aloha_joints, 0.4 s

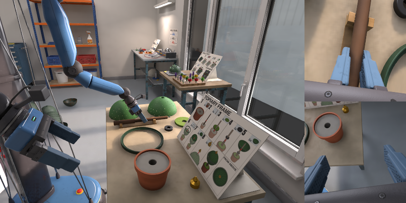R joints 13 9 103 38 -87 127, 578 -189 327, 48 52 -71, 73 -68 0, 94. L joints 47 -1 65 21 -35 162, 398 489 30, 50 23 -84, 64 -75 17, 21. Torso joints 787. Base. Camera 896 -411 595, -40 83 -39, 90 44 1
[0.821, -0.010, 1.133, 0.372, -0.608, 2.820, 0.22, 0.225, 0.155, 1.805, 0.662, -1.512, 2.214, 1.00, 0.787, 0.000, 0.000, 0.000]

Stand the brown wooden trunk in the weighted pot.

[0.823, -0.018, 1.159, 0.364, -0.625, 2.829, 0.00, 0.226, 0.155, 1.806, 0.662, -1.512, 2.213, 1.00, 0.787, 0.000, 0.000, 0.000]
